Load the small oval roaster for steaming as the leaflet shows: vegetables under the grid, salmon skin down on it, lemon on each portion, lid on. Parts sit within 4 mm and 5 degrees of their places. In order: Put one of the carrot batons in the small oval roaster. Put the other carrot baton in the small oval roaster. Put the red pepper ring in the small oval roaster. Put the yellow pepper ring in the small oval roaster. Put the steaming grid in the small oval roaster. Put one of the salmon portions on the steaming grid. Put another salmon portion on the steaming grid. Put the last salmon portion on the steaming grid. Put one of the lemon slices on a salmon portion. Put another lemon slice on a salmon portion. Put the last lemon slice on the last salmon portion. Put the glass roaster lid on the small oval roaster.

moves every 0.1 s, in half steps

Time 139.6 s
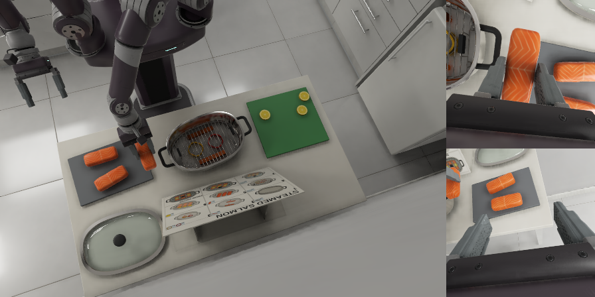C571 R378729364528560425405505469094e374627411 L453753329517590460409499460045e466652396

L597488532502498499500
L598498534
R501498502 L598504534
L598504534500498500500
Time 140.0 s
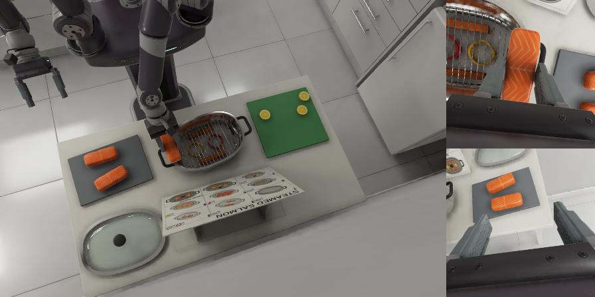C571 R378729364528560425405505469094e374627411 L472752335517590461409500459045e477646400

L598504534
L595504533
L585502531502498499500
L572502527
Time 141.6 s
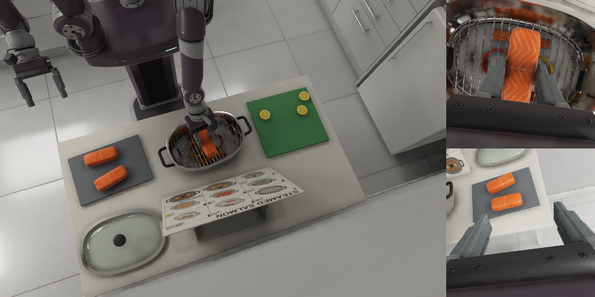C571 R378729364528560425405505469094e374627411 L503766344519590462410500457045e493655404

L499526503
L501514502
L501506502
L501504502500502500508
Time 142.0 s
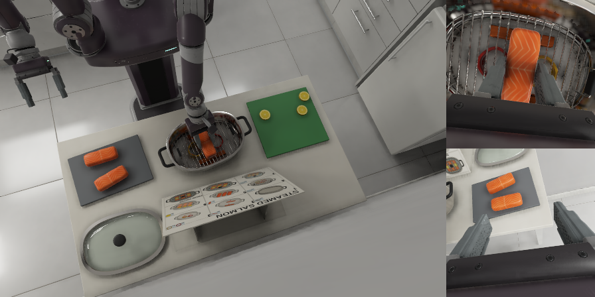C571 R378729364528560425405505469094e374627411 L503770345519590461410500457045e493660404

hold
hold
hold
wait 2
L501482502
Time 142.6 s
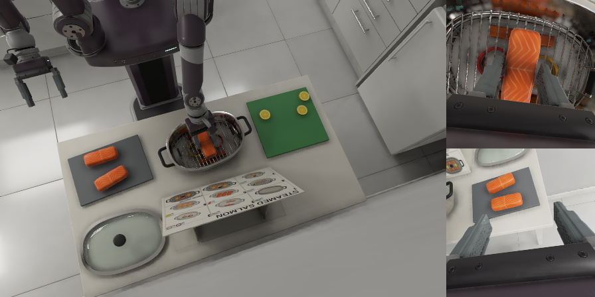C571 R378729364528560425405505469094e374627411 L503770344518590461409500458053e493660404

L500460500498502501500
L488442495498514501500
L474434488497526499500
L454446480497532499500
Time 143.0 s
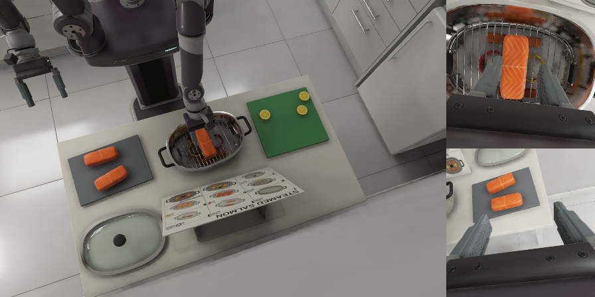C571 R378729364528560425405505469094e374627411 L500759343514590458405500467053e492650406

L435466472498536501514
L424482469498536501500
L423492467497536499500
L422498465497538499500
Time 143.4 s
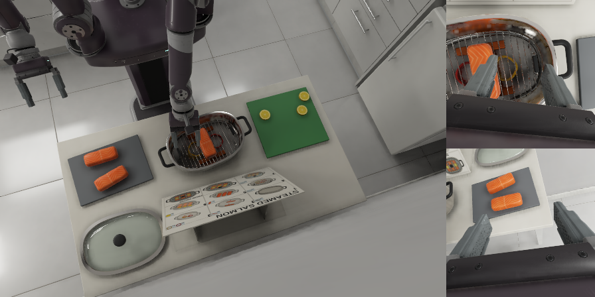C571 R378729364528560425405505469094e374627411 L484754337503589454400500494067e487646403

L421500468496538502500
L420502471496538502500
L421504468496536502500
L421506468496536504500
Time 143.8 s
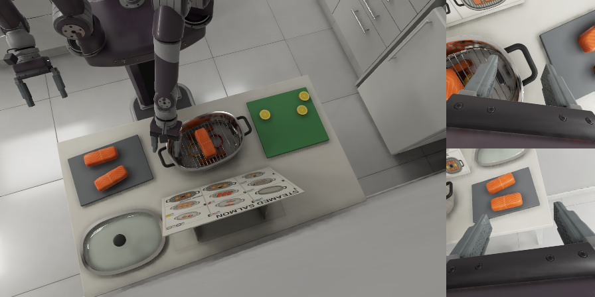C571 R378729364528560425405505469094e374627411 L468755331492588453402501519067e481648396

L422508470496538504500
L422510470496538502500
L422512470496536502500
L422512470496536504500
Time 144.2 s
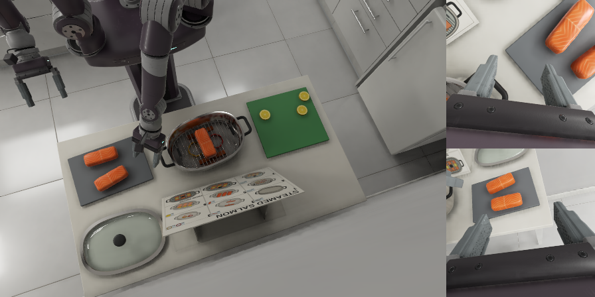C571 R378729364528560425405505469094e374627411 L448757323476587456412500548067e474652388

L422512470496538504500
L420514471496538504500
L423516472497538504500
L426516472497536504500
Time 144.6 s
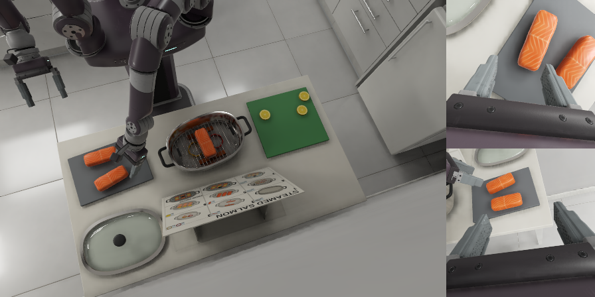C571 R378729364528560425405505469094e374626411 L431761317463585463430500571067e468660381

L429516475496532504500
L448512481497524504500
L467508488499516503500
L483502493
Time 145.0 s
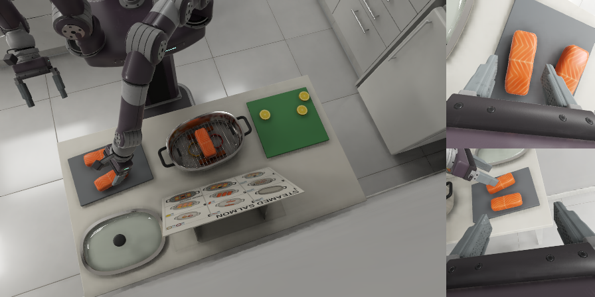C571 R378729364528560425405505469094e374626411 L419765313456585470444500583067e464669377

hold
hold
L501498502498500501500
hold
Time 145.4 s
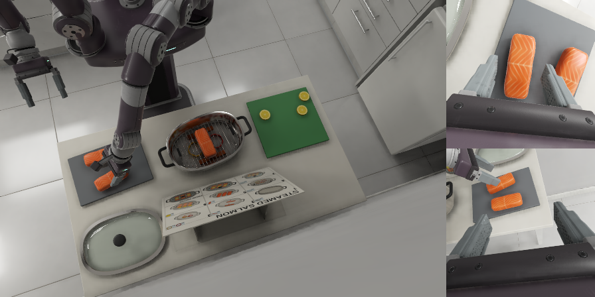C571 R378729364528560425405505469094e374626411 L418765312455584470445500583067e464670377

hold
L496508500
L493520499
L496532500
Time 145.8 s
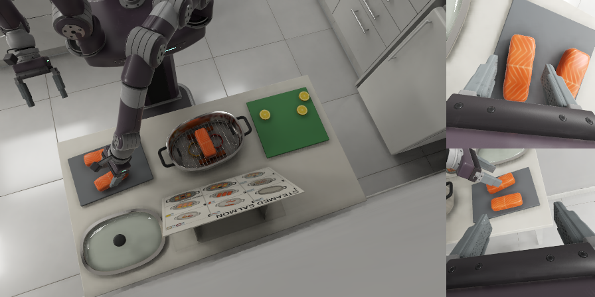C571 R378729364528560425405505469094e374626411 L417767312455584470445500583067e463672377

L498536501
L501530502
L503516501
L504508503
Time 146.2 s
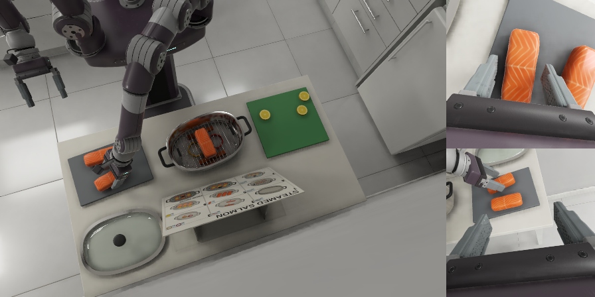C571 R378729364528560425405505469094e374626411 L417774312455584470445500583067e463678376

L501502502
L501500502
hold
hold
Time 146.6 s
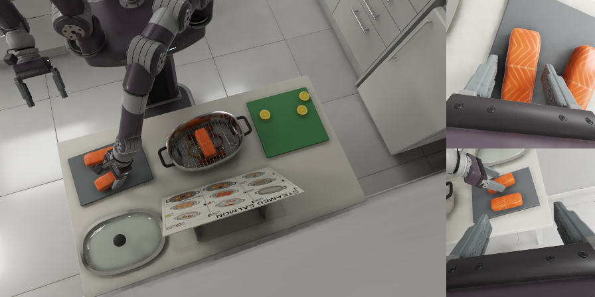C571 R378729364528560425405505469094e374626411 L417774312455584470445500583067e463679376

L501498502500500500475
hold
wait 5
L502498504
hold
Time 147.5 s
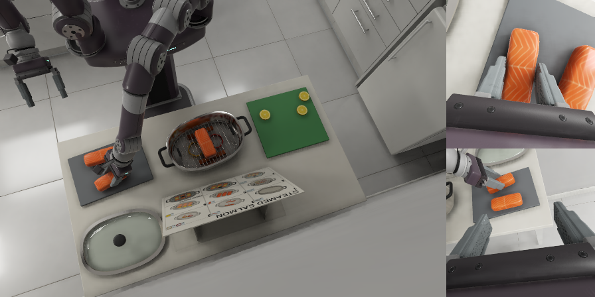C571 R378729364528560425405505469094e374626411 L417774312455584470445500583045e463679376

L502500504
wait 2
L502482504
L502462504500496500500
L505438502498486501500
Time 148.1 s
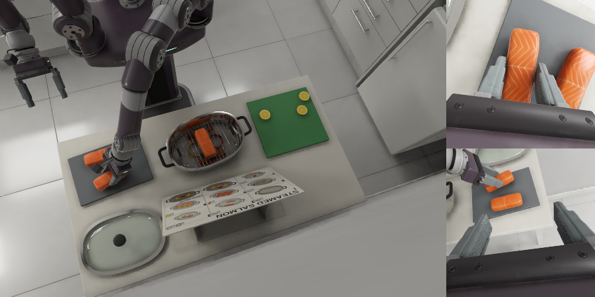C571 R378729364528560425405505469094e374626411 L417769312456584469442500582045e463675376

L513428503498476501500
L525430510500468500500
L539440516500466500500
L552454519500464500500
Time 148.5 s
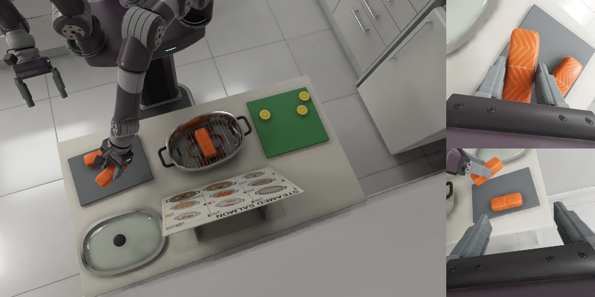C571 R378729364528560425405505469094e374627411 L424755314464584458424500565045e464659382

L564468524500464500500
L570480528500464500500
L573488528501464497500
L573496530501464497500
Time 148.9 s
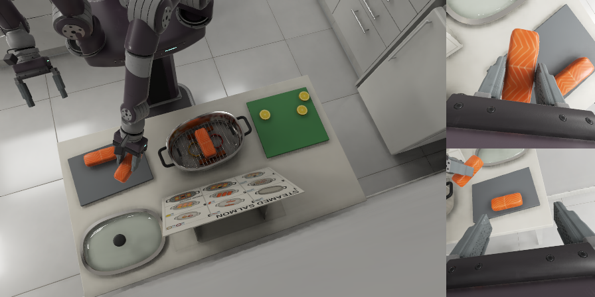C571 R378729364528560425405505469094e374627411 L438751319477584450409500542045e468651388

L573502533500464500500
L572502531500464500500
L573502530502464499500
L573502530501464497500
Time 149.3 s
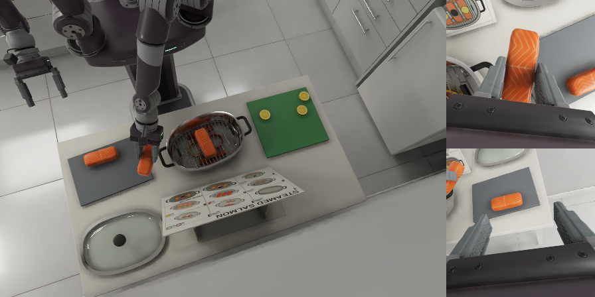C571 R378729364528560425405505469094e374627411 L454752325491584446401499516045e474651397

L571502529499464498500
L573502528500462500500
Re498500501 L573504530502462499500e519502524
L573504533501464497500e517500521
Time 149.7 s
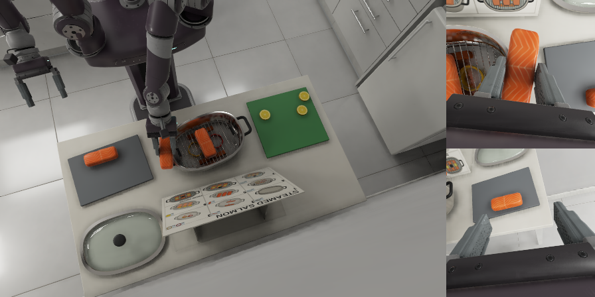C571 R378729364528560425405505469094e374626411 L470753331506584446401499488045e479651403

Re496500502 L573502533499464498500e515498517
L571500529499464498500e515496512
Re498500501 L568502528500466500500e516498510
L555502524500474500500e513498507
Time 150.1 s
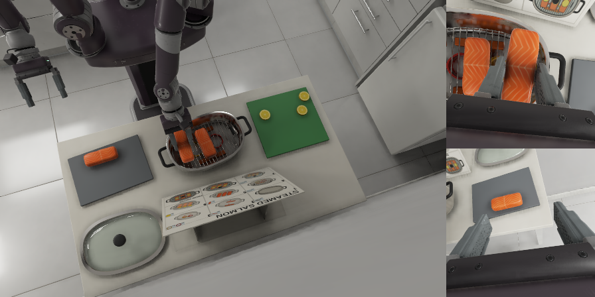C571 R378729364528560425405505469094e373626411 L485754337519584449407499464045e482650406

L538500517500482500500e509500504
L520498508500490500500e503498501
Re498500501 Le500502500
hold
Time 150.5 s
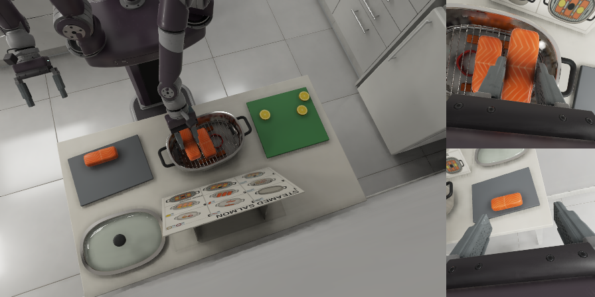C571 R378729364528560425405505469094e373626411 L488754338522584451409499458045e484650407

L501498502499500498500
hold
hold
L501510502
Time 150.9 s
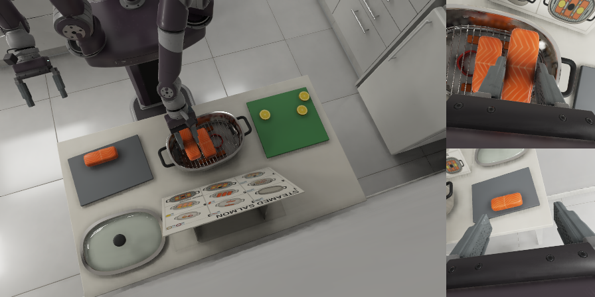C571 R378729364528560425405505469094e373626411 L488754338523584450409500458045e484650407

L501526502
L501540502
L502550504
L502548504
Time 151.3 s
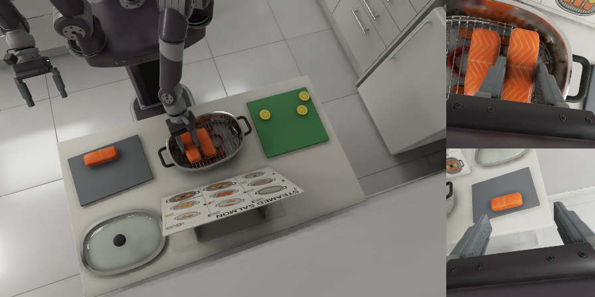C571 R378729364528560425405505469094e373626411 L488764339523584451409500458045e483658405

L501538502
L501524502
L501514502
L501508502
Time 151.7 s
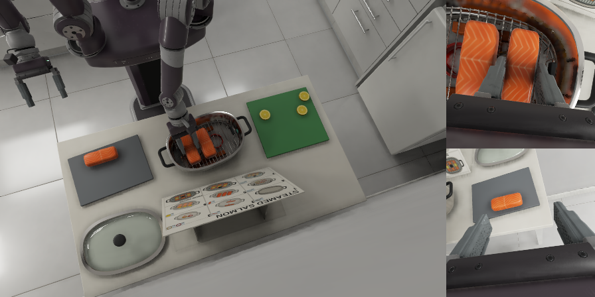C571 R378729364528560425405505469094e373626411 L488770339523584451409500458045e483663404

L501502502500500500508
L501500502
hold
hold
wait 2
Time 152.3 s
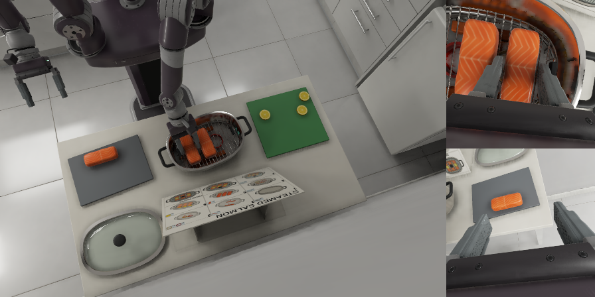C571 R378729364528560425405505469094e373626411 L488770339523584451409500458053e483664404

L503482501
L500462500501502502500
L491446500503514501500
L482438500503524501500
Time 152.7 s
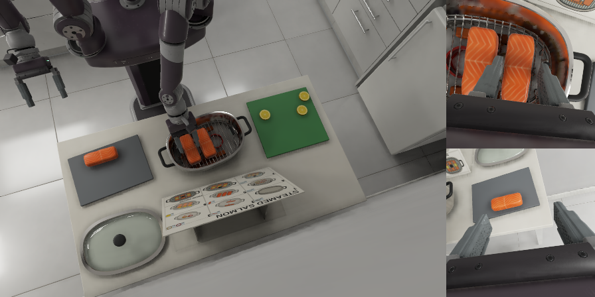C571 R378729364528560425405505469094e373626411 L487763338520584450407500462053e484657406

L463448498504530503500
L445466494505534502500
L434480493504536500500
L430490495505536502514
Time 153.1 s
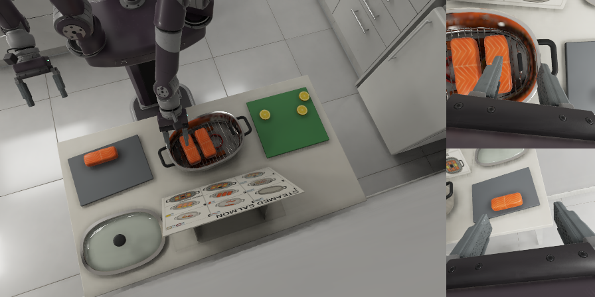C571 R378729365528560425405505469094e373626411 L476754337508586449401500486053e482649406

L428496496505536502500
L428500496504536500500
L428502496503536501500
L428504496504536503500
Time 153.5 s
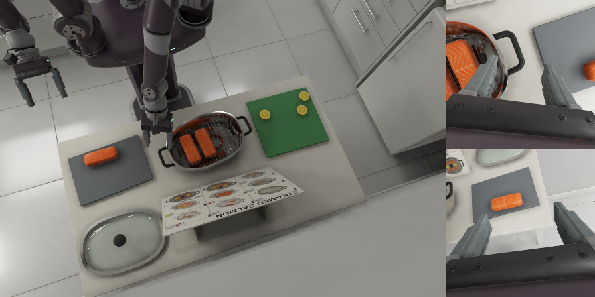C571 R378729364528560425405505469094e373626411 L460754336494587451401501513067e477648403

L431506497505536502500
L429508497504536500500
L431510497504534500500
L431512497504536500500
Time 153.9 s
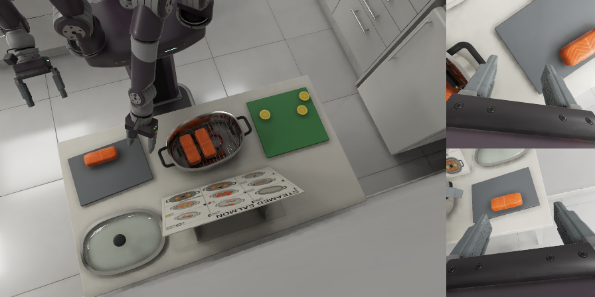C571 R378729364528560425405505469094e373626411 L444756336483589458408500539067e470648396

L431514497503536501500
L431514497503536501500
L431514497503536501500
L431516497504536498500
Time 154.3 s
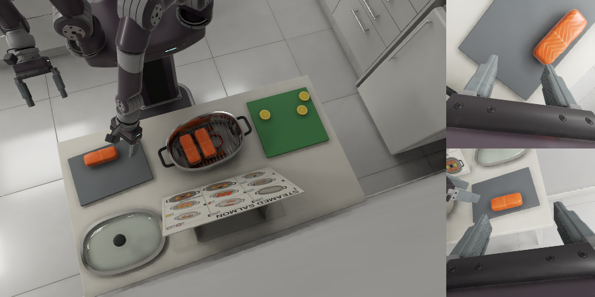C571 R378729364528560425405505469094e373626411 L429760335473590466422500563067e462650389

L431518497504536498500
L434520497502534499500
L436518497502534499500
L438518497502534499500
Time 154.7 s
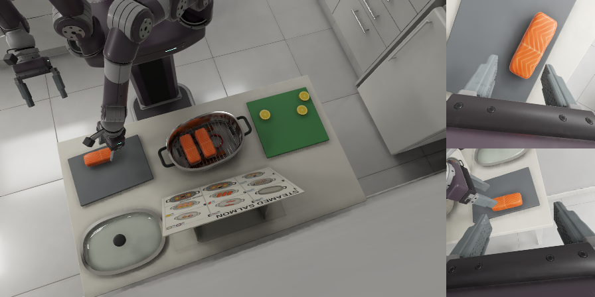C571 R378729364528560425405505469094e374626411 L414764335468592477441500581067e455658386

L450516498502526499500
L468510498500516500500
L485504501
hold
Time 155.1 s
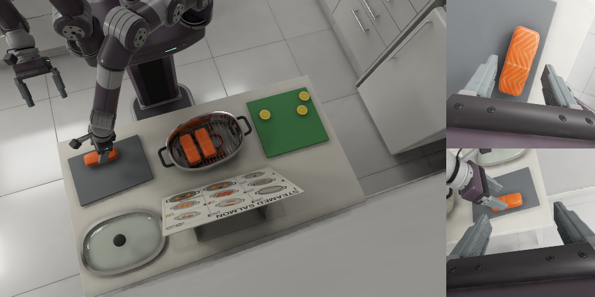C571 R378729364528560425405505469094e374626411 L406767334466592482453500588067e452664385

hold
hold
L497506495500506500500
L496516491500512500500
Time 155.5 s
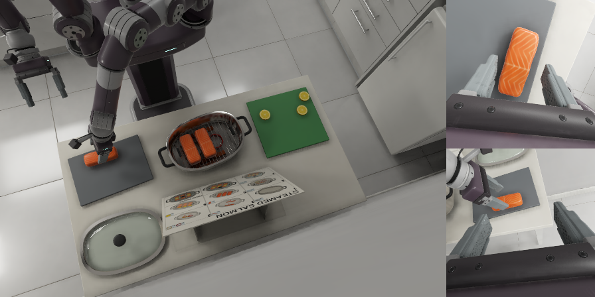C571 R378729364528560425405505469094e374626411 L406767334465592482454500589067e452665384

L497526495500514500500
L500530500500516500500
L501524502501512502500
L501514502499508503500
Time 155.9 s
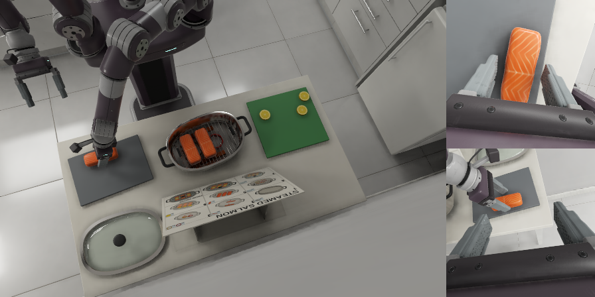C571 R378729364528560425405505469094e374626411 L405774333464592487464499593067e452672382

L501508502
hold
L503500501500500500500
hold
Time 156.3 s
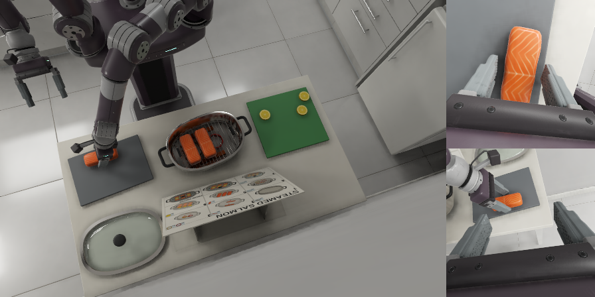C571 R378729364528560425405505469094e374626411 L405775333463592487466500594067e452673382

L501498502500500500475
hold
hold
hold
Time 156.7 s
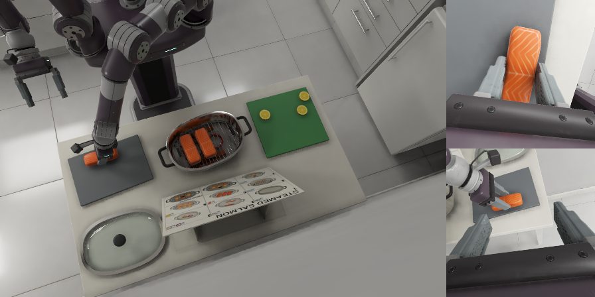C571 R378729364528560425405505469094e374626411 L405775333463592487466500594045e452673382

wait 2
L503480501
L503460501500496500500
L507436501500486500500
L518420504500476500500
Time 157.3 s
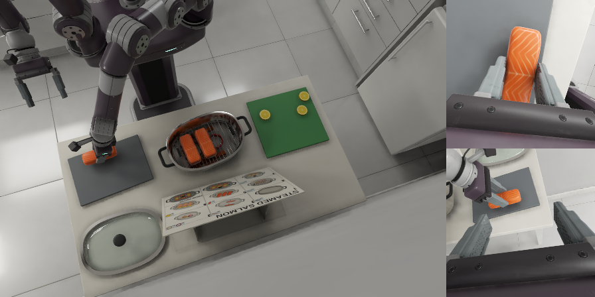C571 R378729364528560425405505469094e374626411 L405767333464592485462500592045e453666383

L538422508500470500500
L559436511500466500500
L576456513499464498500
L586472515501464497500
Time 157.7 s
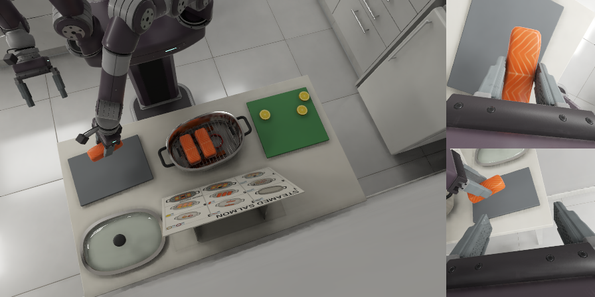C571 R378729364528560425405505469094e373626411 L417754334468592476440500580045e459650389

L591486517502464499500
L592494519500464500500
L595500519499464498500
L595502519501464497500
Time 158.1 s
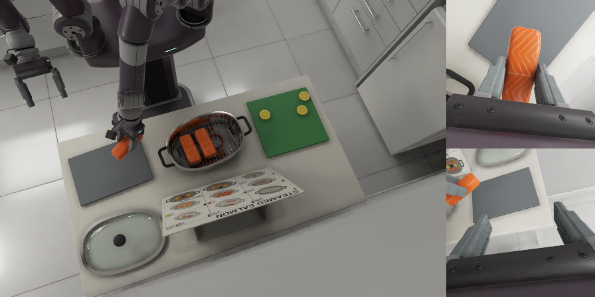C571 R378729364528560425405505469094e373626411 L437752337476592469420500560045e467642391

L596504521502464499500
L596506521500464500500
L597506523499464498500
L595504524501464497500
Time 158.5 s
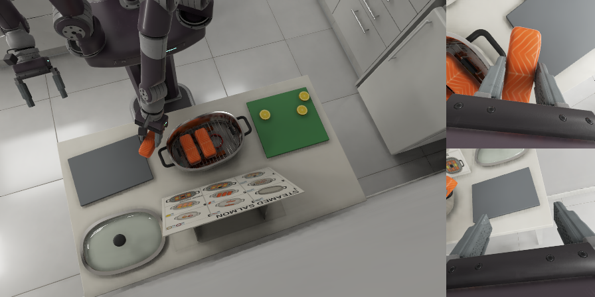C571 R378729364528560425405505469094e373626411 L457752340485592463407499537045e477641396

L594504522501464497500
L595504519502464499500
L595504519500464500500
L593504520499462498500
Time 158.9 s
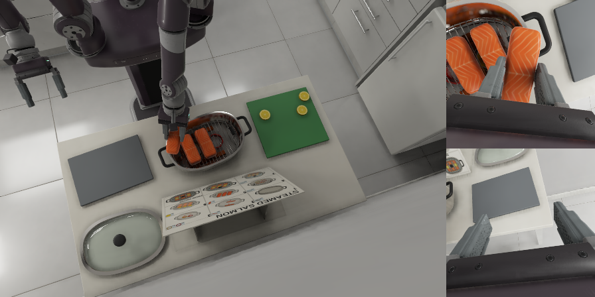C571 R378729364528560425405505469094e373626411 L475753343494592462401499514045e486640401

L593502520501462497500
L594502522501464497500
L593504520501464497500
L592502519500464500500
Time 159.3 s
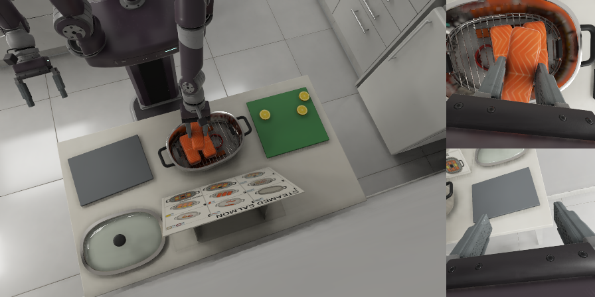C571 R378729364528560425405505469094e373626411 L498754348507592462402500483045e494640403

L589502520500464500500
L581502520501468497500
L561502514501478497500
L540500509499486498500
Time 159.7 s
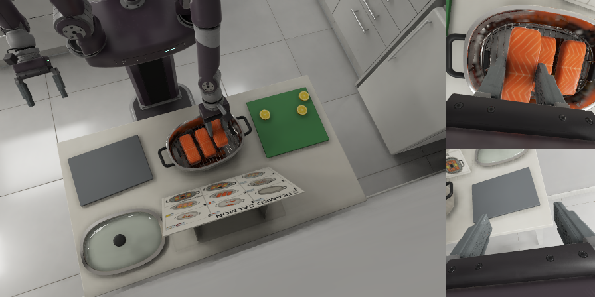C571 R378729364528560425405505469094e373626411 L514755351514592464407500462045e501640403

L521500505499492498500
hold
hold
L501498502
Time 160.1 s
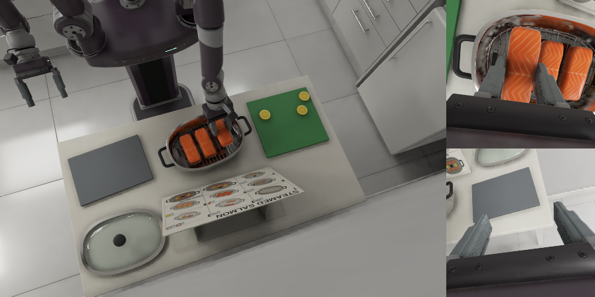C571 R378729364528560425405505469094e373626411 L517755351516592465409500458045e502641404

L501500502
L503510501
L504522500
L503538501
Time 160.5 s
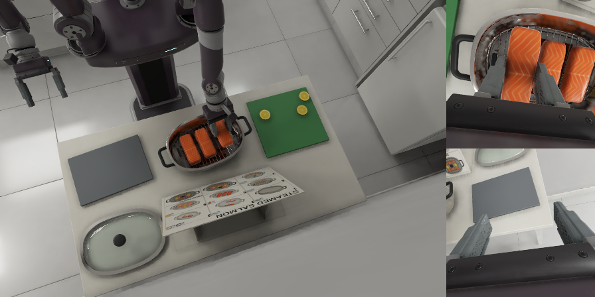C571 R378729364528560425405505469094e373626411 L518758351517592465409500458045e502644403

L501550502
L502546504
L502536504
L501524502
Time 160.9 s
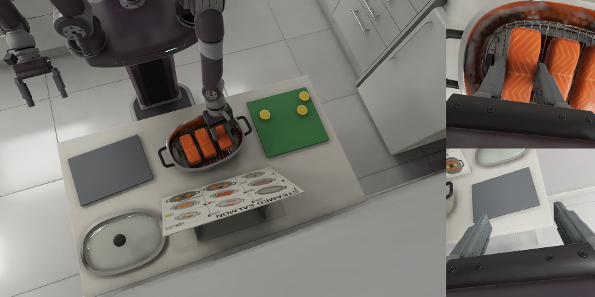C571 R378729364528560425405505469094e373626411 L518768351517592465409500458045e502654403

L501514502
L500506500
L500504500500500500508
hold
